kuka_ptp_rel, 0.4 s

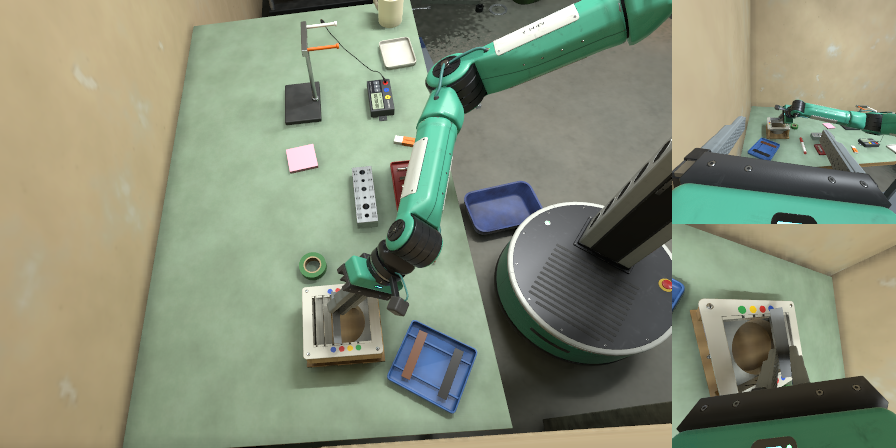R joints 44 47 -46 82 -159 63 -17, 764 -477 108, 65 -33 -68, 47 -53 71, 17. L joints 19 0 -16 138 -134 73 -17, 485 -9 380, 52 -85 -7, -86 -51 -6, 110. Torso joints 702. Camera 903 -284 865, -32 -36 -88, -62 78 -9

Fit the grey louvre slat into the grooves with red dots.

R: PTP_REL {A1 -0.16, A2 -0.18, A3 -0.11, A4 -0.88, A5 -0.13, A6 -0.87, A7 -0.07}
R: GRIP(0.0)
L: PTP_REL {A1 0.01, A2 -0.02, A3 -0.03, A4 0.00, A5 -0.05, A6 0.01, A7 0.01}
